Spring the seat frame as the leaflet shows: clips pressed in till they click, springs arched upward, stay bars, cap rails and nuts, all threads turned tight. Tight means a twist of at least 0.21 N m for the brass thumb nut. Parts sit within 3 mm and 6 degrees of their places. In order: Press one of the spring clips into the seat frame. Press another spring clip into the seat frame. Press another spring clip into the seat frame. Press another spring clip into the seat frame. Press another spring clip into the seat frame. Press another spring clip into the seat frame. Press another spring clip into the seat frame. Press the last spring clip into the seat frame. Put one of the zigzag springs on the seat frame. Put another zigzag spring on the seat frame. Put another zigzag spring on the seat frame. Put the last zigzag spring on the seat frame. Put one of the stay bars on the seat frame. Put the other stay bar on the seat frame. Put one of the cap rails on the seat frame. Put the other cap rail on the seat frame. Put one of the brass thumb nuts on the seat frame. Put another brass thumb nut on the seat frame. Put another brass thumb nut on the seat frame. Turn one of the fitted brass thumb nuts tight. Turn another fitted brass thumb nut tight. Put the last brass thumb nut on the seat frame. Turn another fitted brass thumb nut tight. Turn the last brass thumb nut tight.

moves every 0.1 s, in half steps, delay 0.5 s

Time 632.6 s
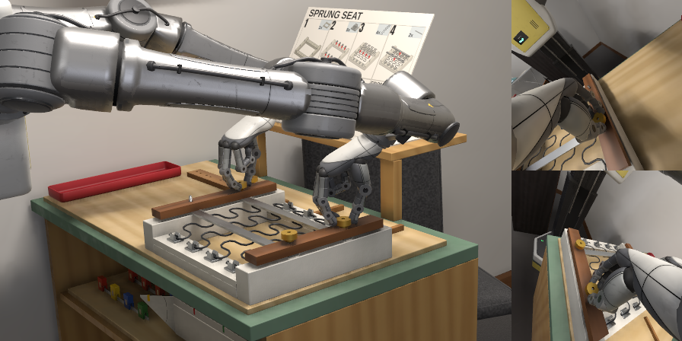C515 R531620609500600500401500514016t516533634i526567635m507563634r489547561e517554535 L484620673500600499584501555015t516466634i527435636m504435635r489454560e431537672

Rt500512497i499494498m500497499 Lt500488497i498507498m501505498
Rt500499500i500501500m500501500 Lt500500499i500499500m499500500
Lt500500499m499499500
Ri500501500m500501500 L495498496i500499500
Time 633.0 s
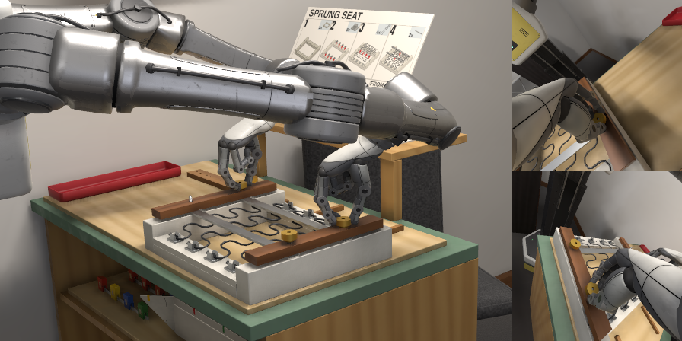C515 R531620609500600500402500522016t516533634i526567635m507563634r489547561e517554534 L484620673500600500588500548015t516466634i527435636m504435635r489454560e431537671

R497498497t500501499i500501500m500501500 Lt500499500i500499500m500498500
Rt500500499i500503500m500503500 Lt500501500i500497500m500497500
Rt499496499i500506500m500508500r500499503 Lt499504500i500492499m501492500r500501503
Rt499495499i500507500m500510500r500498506 Lt499506500i499492500m502492500r500501506
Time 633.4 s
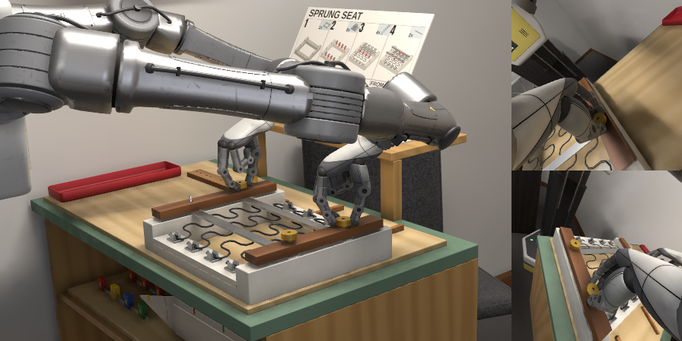C515 R530619609500600500402500522021t515530635i526568635m507565634r489547561e517554533 L484620673500600500588500548019t515469634i528433636m503435635r489454560e431537671

Rt499496500i500504500m500507501r500497507 Lm503494500r500501506
Rt500499501r500498507 Lt500501500i499498500r500501506
Rt500501501 Li499500500r500501505
Rr500500503 Lr500501504
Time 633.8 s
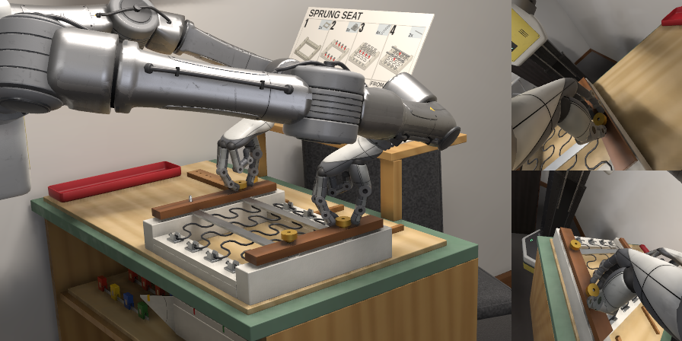C515 R530619608499600500402500522025t515528634i526571635m507568634r489546561e517554533 L484620673500600500588500548025t515471634i528430636m503431635r489454561e431537671

hold
hold
hold
hold
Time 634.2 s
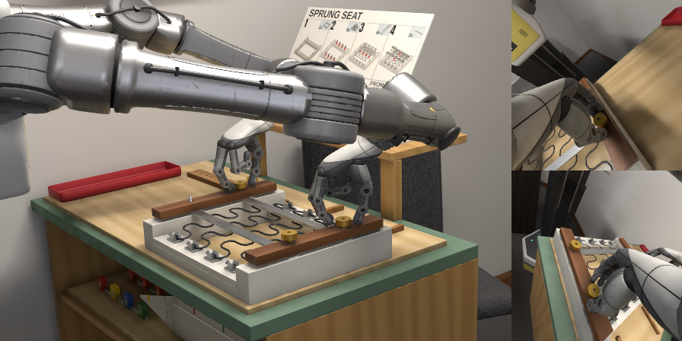C515 R530620608500600500402500522034t514525634i526575635m507575635r489543570e517554533 L484620673500600500588500547034t514475634i526424635m506425635r489456569e431537671

R498498499
L494496498
R498498499
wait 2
R497496495 L498498499
R498496491t500503500i500498500m499498500 L500498500i500502500m501501501
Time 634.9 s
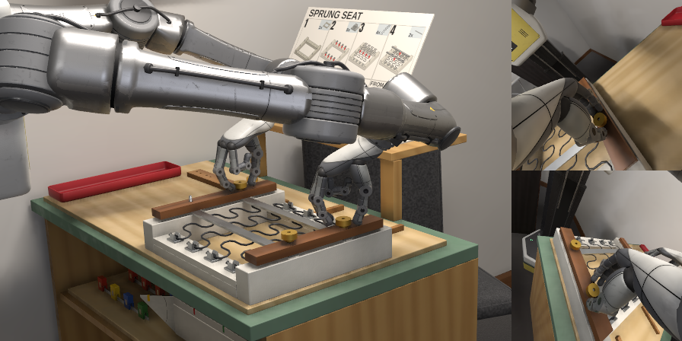C515 R531620608500600500402500522034t514526634i526575635m507575635r489544571e517554534 L484620673500600500588500547034t514474634i526425636m506425635r489456571e431537671

Rt501506500i500495500m499495500 Lt501496501i500506500m501504501
Lm500505500
R496498499t501505500i500495500m500495500 Li500506500m500506500
Rt501505500i500495500m500495500 Lt501495500i500506500m500506500
Rt500500499i500495500m500495500 Lt501494500i500501500m500505500
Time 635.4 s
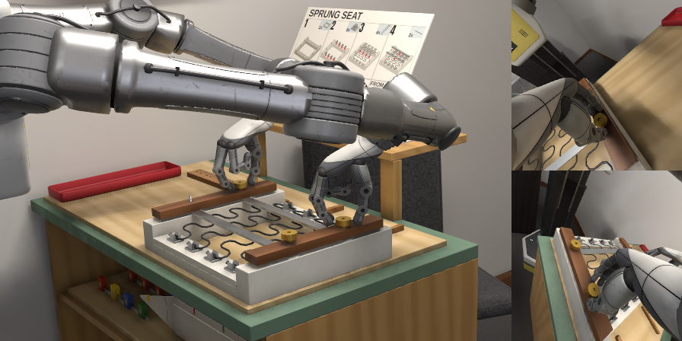C515 R531619608500600500402500522033t514526634i526575635m507575635r489544571e517554533 L484619673500600500588500547034t514474634i526425636m506425635r489456571e432537670

Rt500502500i500499500m500499500 Lt501497499m500500499
Rt502517495i498494498m500493497r500500499 Lt501485495i498509497m500508496r500500499
Rt504532488i497487495m500487493r500500497 L496500499t503472489i497517494m499515493r500500497
Rt505540482i497481493m499482491 Lt505462483i496522492m499520491
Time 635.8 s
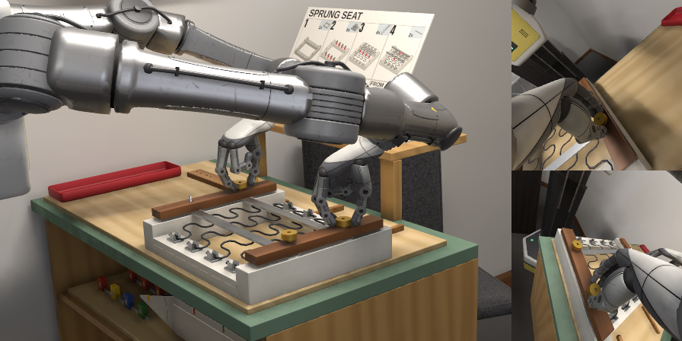C515 R531619607500600500402500522023t515531635i526570635m507570636r489544571e517554533 L484619673500600500588500547024t515471635i526430636m507430636r489456571e432537670

R496498499500504500500t505538483r500500497 L494498498500504500500t504463484r500500497
R496498499500522500500t505538483i497481493m499482492r500500497 L494496498500522500500t504464484r500500497
R494498498500544500500t504538483r500500497 L494498498500540500500t504464484i497521492r500500497
R495498496500556500500t504538483r500501497 L497498497500550500500t504463483r500500497
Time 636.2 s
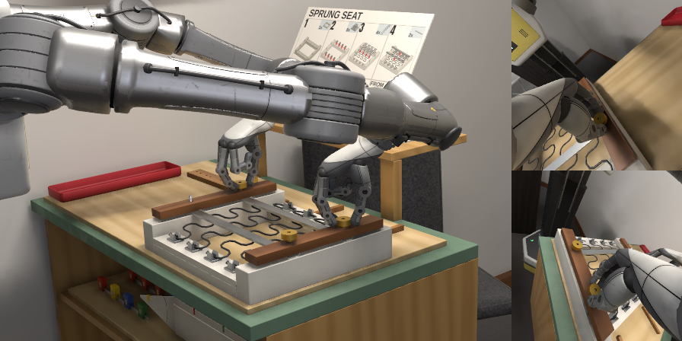C515 R531619607500600500402500522019t516532634i525568635m507568635r489544570e517554533 L484620673500600500588500548019t516467634i526432636m507432635r489456570e432537670

R496498499502554501500t505539482m499482491r500501497 L497498497501550498500t504463483r500499497e520480474
R498496501502534501500t504537483i497484494m499480491r500501497 L495496503501532498500t504464484m499515493r500499497
Rt504537483i497485494m499479490r500501497 Lt503464484i497522491m499513493r500499497
R499496504501504498500t504536483 L496498505500502500500t503464483
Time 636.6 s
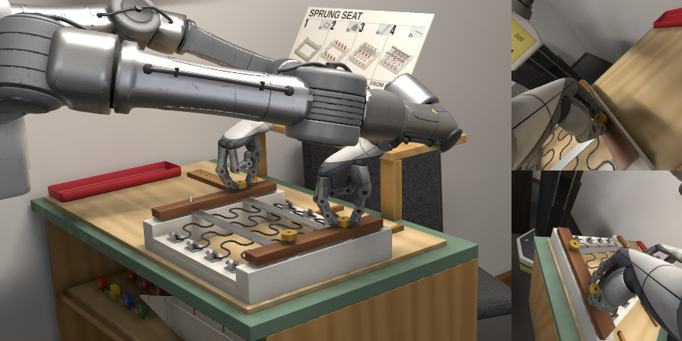C515 R531620607500600500407500537018t516533634i526566635m507568635r489544566e518554528 L484620673500600499594501534018t516467634i525432636m507433635r489456566e433536669

R499496504t504537483r500501498 Lt503464483r500499498
Rt504537483r500501499 Lt503464483
R499496504500500500500t503528489i498489496m498484493 Lt502472489i496517494m499510495
Rt501510497i499496499m499494498 Lt500490497i498506498m500503498r500500501
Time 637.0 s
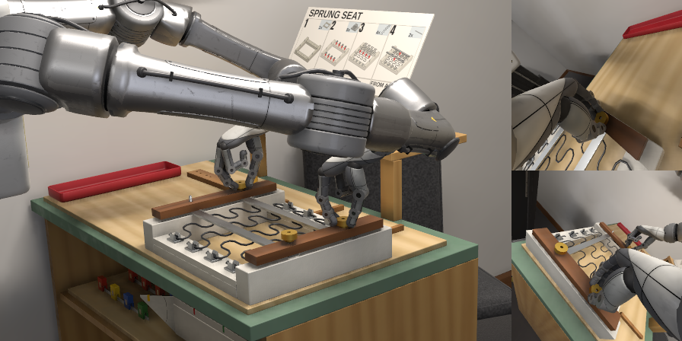C515 R530620607499600500419499559016t516534634i525564635m508569636r489545562e518555520 L484620672500600499599500511016t516466634i526432636m507437634r489455562e435532666

Rt500499500i500501500m501500500r500499501 Lt500501500i500499500m501500500r500501501
Rm501500500 Lm501500500
Ri500501500m500501500 Lt500501500m500500499
Rt500500499 Li500499500m500500499
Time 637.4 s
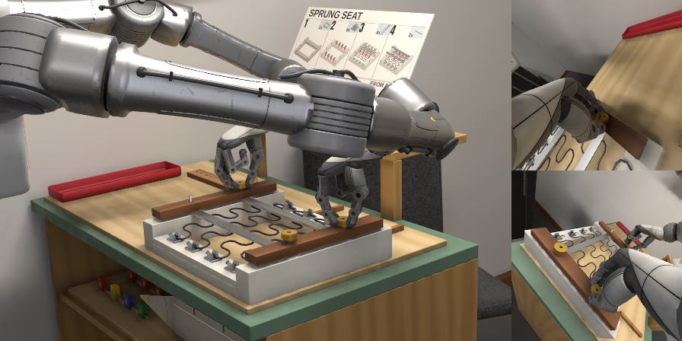C515 R530620607499600500419499559016t516534634i525564635m508569636r489546560e518555519 L484620672500600499599500511015t516466634i527432636m507437634r489454560e435532666

Rt500498500i500502500m500503500 Lt500502500i500497500m500498500
R498498501t499494500i499507500m500506500r500499503 Lt499505500i500494500m500492500r500501503
Rt499493500i499510500m499506500r500499506 Lt499507500i499495500m500489500r500501506
Rt499496500m499502500r500499506 Lt499504500r500501506
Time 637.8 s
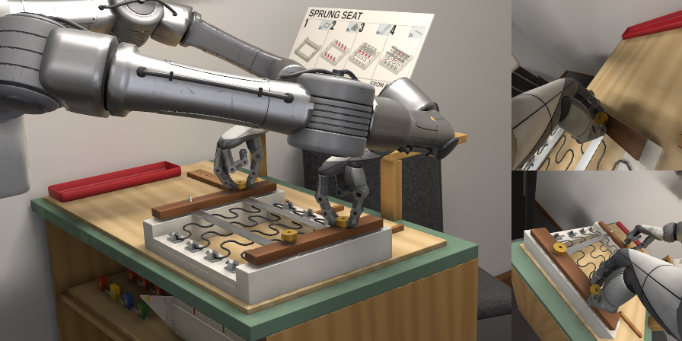C515 R530619607499600500419499559021t515531634i526567635m508571636r489545561e519555520 L484620672500600499599500511021t515469634i527430636m507434635r489455561e435532666

Rt500499500i500503500m499499499r500499506 Lt500501500m500497501r500501506
Rr500499504 Lr500500504
Rr500500503 Lr500500503
hold
L496498501r500500501
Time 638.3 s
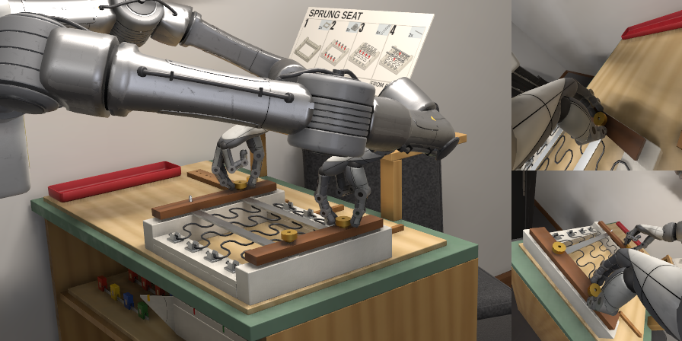C515 R531619607499600500419499559034t514526634i525575635m508577636r489544565e519555520 L484620673500600499599500511033t514474634i527425636m507425634r489456565e435532666

Rr500500501
hold
R496498499500492500500 L496498499500492500500
R498498499500454500500 L496498499500454500500
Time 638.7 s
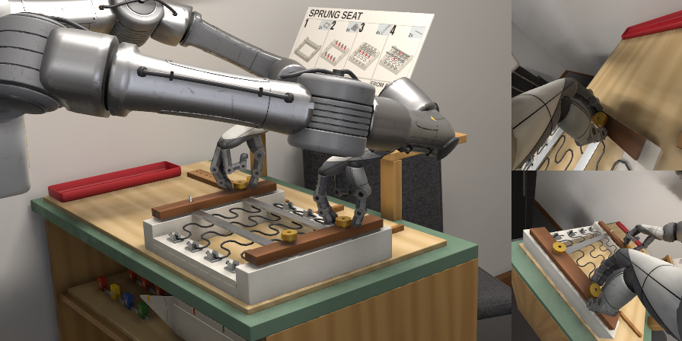C515 R531619607499600500419499559034t514526634i525576635m507575635r489544571e519555519 L484620673500600499599500511034t514474634i526424636m507424635r489456571e435532666

R498498501501414498500 L496498501500414500500
R498498508499392498500 L494500507500392500500
R496496507498394499500 L492500506500394500500
R495494503498432499500 L492498500500432500500
R495494496498474499500 L495494496498474499500
hold
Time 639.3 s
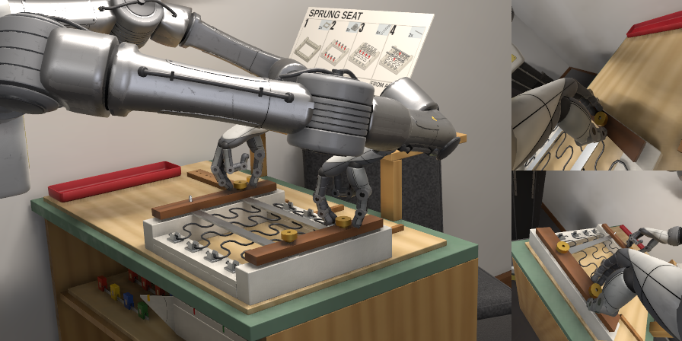C515 R531620607499600501408499540034t514526634i525576635m507575635r489544571e518554529 L484619672500600500595500532034t514474634i526424636m507424635r489456571e433536669

hold
hold
hold
L494500500
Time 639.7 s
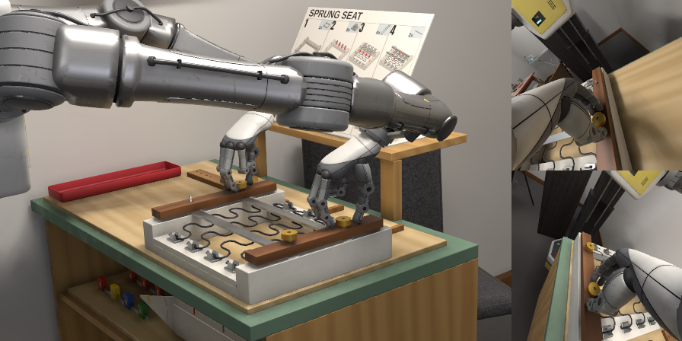C515 R531619608499600501402500482034t514526634i525576635m507575635r489544571e515552545 L484620673499600500560500580034t514474634i526424636m507424635r489456571e426538677

R496498499 L494500500
hold
hold
R498498499500516500500 L498498499500516500500
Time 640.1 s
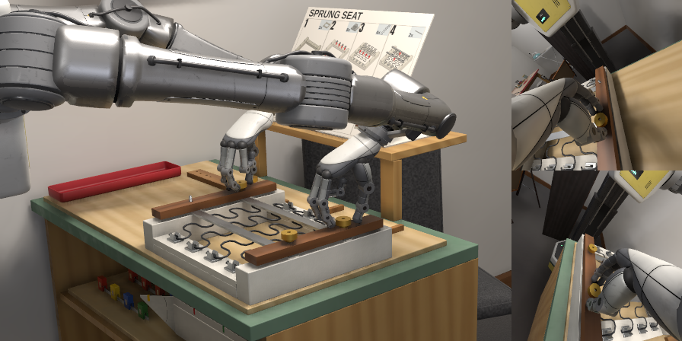C515 R531620608499600500402499481034t514526634i525576635m507575635r489544571e514552545 L484619673499600499560501580034t514474634i526424636m507424635r489456571e426538677

R498498501500528500500t500501500i500499500m500499500 L496498499500528500500t500499501i499504500m500502500
R499498498500522500500t501505500i500496500m500496500 L497496497500522500500t501496501i499507500m500505500
Lt501495500m500505500
Rt501504500i500496500m500496500 Lt501494500i500507500m500505500
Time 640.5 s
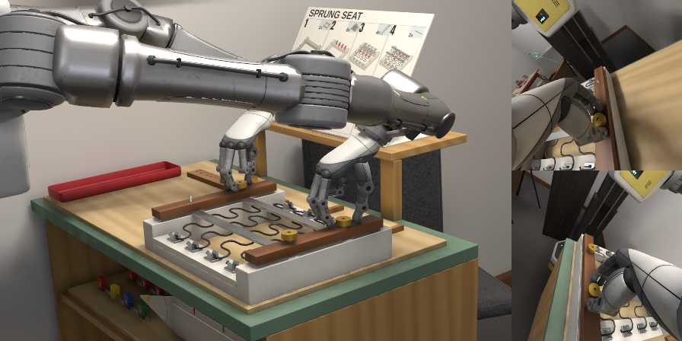C515 R531620608499600500402499481034t514526634i525576635m507575635r489544571e514552545 L484620673500600499560501580034t514474634i526424636m507424635r489456571e425538678

Rt501504500i500496500m500496500 Lt501494500m500505500
Ri500496500m500496500 Li500502499m500505500
Rt500501500i501500500m500496500 Lt501493498i499507498m500503499
Ri500499500m499500500 Lt502478492i498514495m499510495r500500498
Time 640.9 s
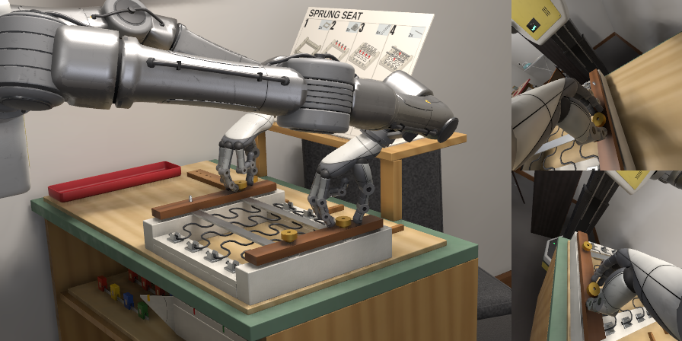C515 R531620608499600500400499495029t515528634i525574635m507573635r489544571e515553542 L484620673499600499570501571028t515472635i525429636m507427636r489456571e428538675

Rt501514496i499492498m499494498r500500498 Lt503471488i497518494m499513493r500500497
Rt503526491i498486496m499489495r500500497 Lt503472489i497516494r500500497
Rt502524492i498487496r500500497 Lt503470489i497518494m500513495r500500497
Rt502526490i498486495m500490495r500500497 Lt503467487i497520493m499515494r500500497
